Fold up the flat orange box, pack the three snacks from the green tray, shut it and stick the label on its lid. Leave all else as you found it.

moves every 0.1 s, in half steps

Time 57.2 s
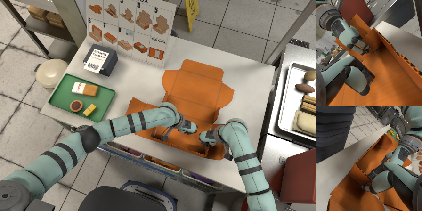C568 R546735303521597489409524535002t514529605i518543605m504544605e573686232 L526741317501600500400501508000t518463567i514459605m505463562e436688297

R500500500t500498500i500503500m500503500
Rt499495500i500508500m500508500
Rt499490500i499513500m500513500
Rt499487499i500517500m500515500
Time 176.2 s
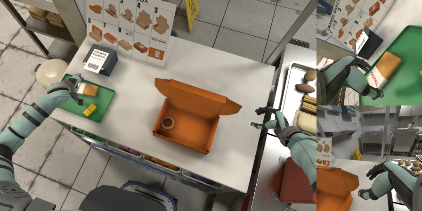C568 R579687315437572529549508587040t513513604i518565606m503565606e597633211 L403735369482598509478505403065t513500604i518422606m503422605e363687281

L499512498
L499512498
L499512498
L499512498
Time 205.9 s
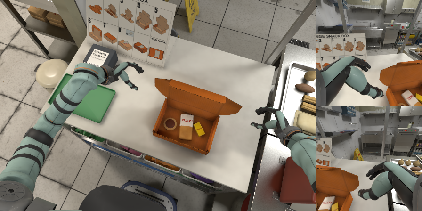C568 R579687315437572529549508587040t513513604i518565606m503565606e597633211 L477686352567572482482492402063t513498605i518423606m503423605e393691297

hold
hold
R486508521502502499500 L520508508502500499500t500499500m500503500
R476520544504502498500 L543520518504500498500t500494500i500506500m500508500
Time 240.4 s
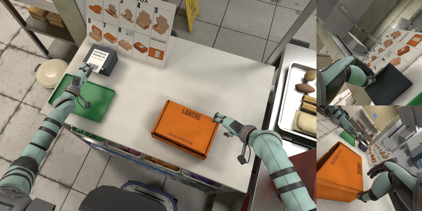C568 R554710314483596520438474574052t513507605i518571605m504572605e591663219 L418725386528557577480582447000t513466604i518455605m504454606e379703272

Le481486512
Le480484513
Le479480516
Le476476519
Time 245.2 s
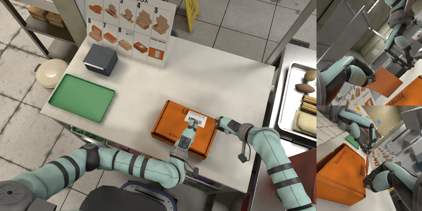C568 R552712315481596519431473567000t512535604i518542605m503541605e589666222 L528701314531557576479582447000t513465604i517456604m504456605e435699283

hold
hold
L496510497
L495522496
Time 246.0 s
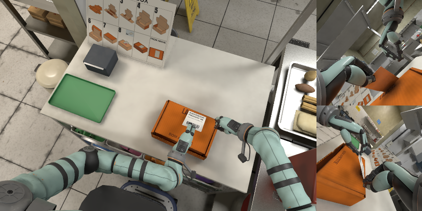C568 R552712315481596519431473567000t512535604i518542605m503541605e589666221 L526709312531557576479582447000t513465604i517456604m504456605e434701281

L491522482
L491522482
L490524485
L491524487e498504496
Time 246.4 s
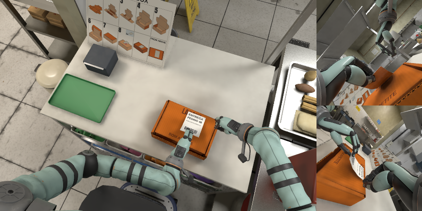C568 R552712315481596519431473567000t512535604i518542605m503541605e589666221 L525714309531557576479582447000t513465604i517456604m504456605e432703278

L492524489
L493522490
L495512494
hold
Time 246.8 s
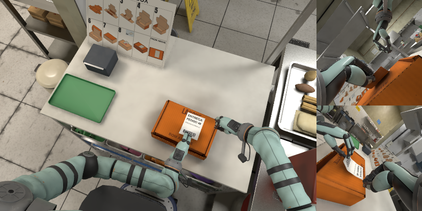C568 R552712315481596519431473567000t512535604i518542605m503541605e590667222 L524719307531557576479582447000t513465604i517456604m504456605e432704277

L499498498
hold
hold
hold
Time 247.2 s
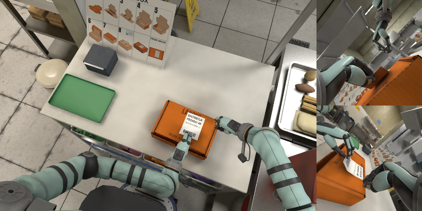C568 R552712315481596519431473567000t512535604i518542605m503541605e590667221 L524719307531557576479582447000t513465604i517456604m504456605e432704277

hold
L495496498
hold
hold
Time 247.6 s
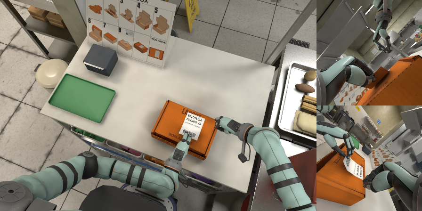C568 R552712315481596519431473567000t512535604i518542605m503541605e590667221 L524719307531557576479582447000t513465604i517456604m504456605e432704277

hold
R467506510
R435516523
R424518528e481510541 Lt500490497
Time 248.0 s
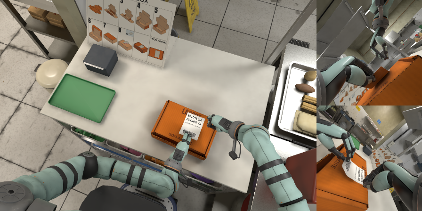C568 R543715318480596519431473567000t512535604i518542605m503541605e588668225 L524719307531557576479582447000t513465604i517456604m504456605e432704277

R426516527
R436518520
R448522513
R470524507
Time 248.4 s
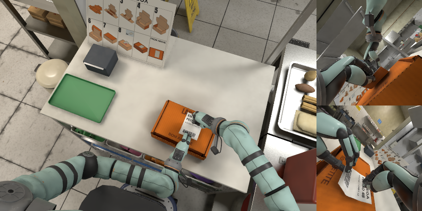C568 R532720322480596519431473567000t512535604i518542605m503541605e583671233 L524719307531557576479582447000t512465604i517456604m504456605e432704277

R488526499
R496522497
R496518497
R496516497499500498500
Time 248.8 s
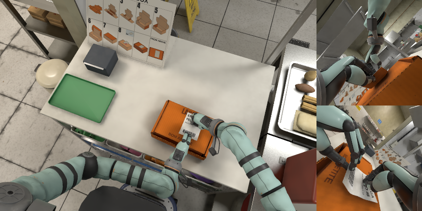C568 R531723322480596519431472567000t512538603i518542606m503541605e582674233 L524719307531557576478582447000t512465604i517456604m504456605e432704277

R496516500
Lt501489496m500504499
hold
L498498501498500501500t500492497i500506498m500503499
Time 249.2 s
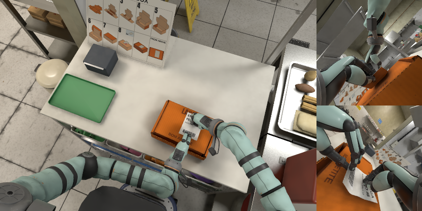C568 R531723322481596519431473567000t512538603i518542606m503541605e582673233 L524719307531557576478582447000t512465604i517456604m504456606e432704277

L499496503485500506500t500497499i500502499m500501499
L501496506472500512500t500501500i500499500m500499499
L499496507469500514500t500501500i500498500m500498500
L499496507468500512500t500502500i500498500m500498500
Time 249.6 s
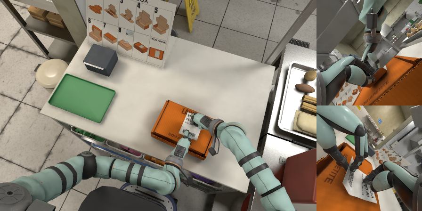C568 R531723322481596519431473567000t512538603i518542606m503541605e582673233 L524720307525573563472568432000t512466604i517455604m504454605e432704278

L501498506470500511500t500503500i500498500m500497500e507492510
L500498504473500509500t500508500i500494500m500494500
L498498501483500507500t501513500i500490501m500491500
L495500494t501512500i500492501
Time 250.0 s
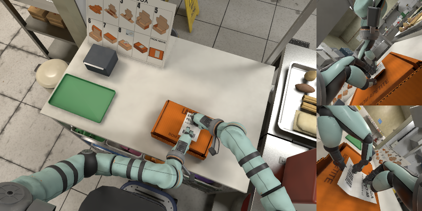C568 R531723322481596519431473567000t512538603i518542606m503541605e582673233 L524721308520584551468554422014t513473604i517447605m504447605e433703279

L491498487t501511499
L491496482
L491498482t500501500
L489500483t500497501
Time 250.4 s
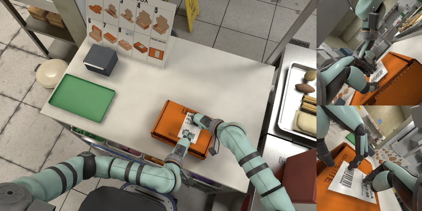C568 R531723322481596519431473567000t512538603i518543606m503541605e582673234 L522721304520584551468555422025t513482604i517445605m504444605e432704277

L488496481t500496501
L489492479
L487480475
L486470473t499499500
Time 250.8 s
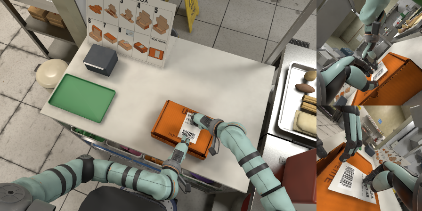C568 R531723322481596519431473567000t512538603i518543606m503541605e582673233 L520718298521584551468555423021t513478605i517445605m504444605e431706275

L489478483
hold
hold
hold
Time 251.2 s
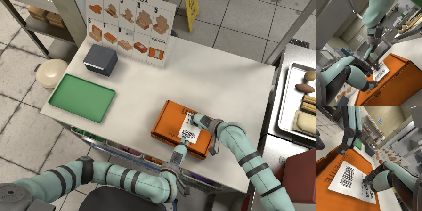C568 R531723322481596519431473567000t512538603i518543606m503541605e581673234 L519716297520584551468555423020t512477605i517445605m504444605e430706274

hold
hold
L499498503
hold
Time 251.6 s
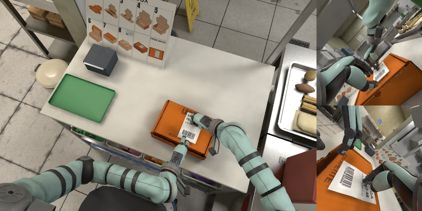C568 R531723322481596519431473567000t512538603i518543606m503541605e581673234 L519716297520584551468555423020t512477605i517445605m504444605e431706274

L499498503
hold
hold
R495502494 L467488515504506498500
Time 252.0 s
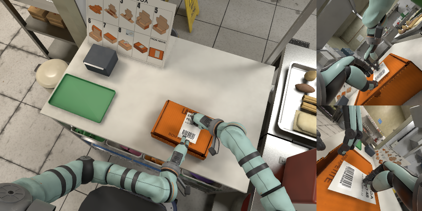C568 R531723322481596519431473567000t512538603i518543606m503541605e582673233 L518716297521584551468555423020t512477605i517445605m504444605e431706274

R490490485 L436476529509514495500
R482486473 L425470533510516493500e407490551
R478488462500502500500 L424470531510516493500
R483502464 L424470528511516494500
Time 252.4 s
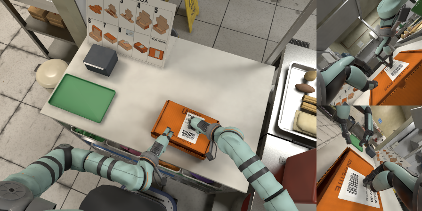C568 R527722316482596519431473568000t512537603i518542606m503541605e584672230 L503710305531579553462562431020t512477605i517445605m504444605e412704284

R491514478 L427472529511514494500
R495516491 L428472531511514494500
R498516496 L427472533511516494500
R497516499 L427474533509516495500
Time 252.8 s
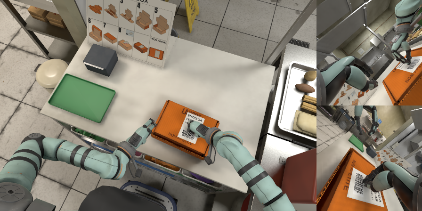C568 R527723314481596520432473568000t512538603i518542606m503541605e584673228 L487704312541573555457568441020t512477605i517445605m504444605e389695291

L433476531509514495500
L458484520
hold
L499498503500500500500
